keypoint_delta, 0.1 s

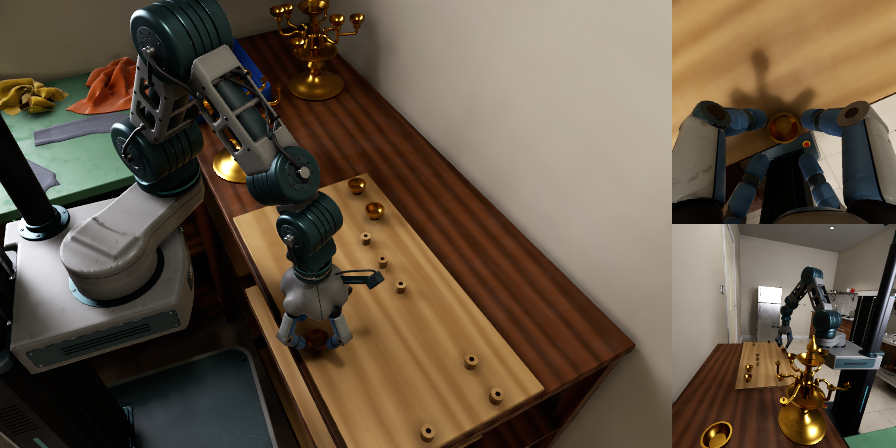R -39 775 494, 0 100 0, -72 0 -70, 58, tips 0 -39 157, 38 0 157, 0 38 157, -38 0 157. Base. Camera 853, -1 72 69, 100 1 0

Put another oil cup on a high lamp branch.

R500505500497500497503500503t500500500i500500500m500500500r499500500 B500500500
